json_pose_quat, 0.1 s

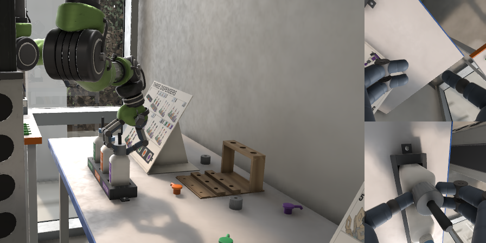R 225 -103 122, -33 11 -94, -89 29 34, 29, tips 0 -24 128, 12 22 130, -12 23 130. L 367 385 242, 0 0 -100, -34 94 0, 45, tips 0 32 130, 12 -31 131, -12 -31 131. Base. Camera -479 -1051 464, 69 69 -20, 71 -70 5
{"right": {"position": [0.225, -0.103, 0.122], "rotation": [0.102, 0.579, -0.796, -0.140], "gripper": 0.029, "thumb": [0.000, -0.024, 0.128], "index": [0.012, 0.022, 0.130], "middle": [-0.012, 0.023, 0.130]}, "left": {"position": [0.367, 0.385, 0.242], "rotation": [0.002, 0.173, -0.985, 0.001], "gripper": 0.045, "thumb": [0.000, 0.032, 0.130], "index": [0.012, -0.031, 0.131], "middle": [-0.012, -0.031, 0.131]}, "base": [0.000, 0.000, 0.000]}

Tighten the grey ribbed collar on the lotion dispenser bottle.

{"right": {"position": [0.225, -0.103, 0.120], "rotation": [0.063, 0.337, -0.926, -0.160], "gripper": 0.014, "thumb": [0.000, -0.013, 0.123], "index": [0.012, 0.013, 0.126], "middle": [-0.012, 0.013, 0.126]}, "left": {"thumb": [0.000, 0.032, 0.129], "index": [0.012, -0.031, 0.130], "middle": [-0.012, -0.031, 0.130]}}
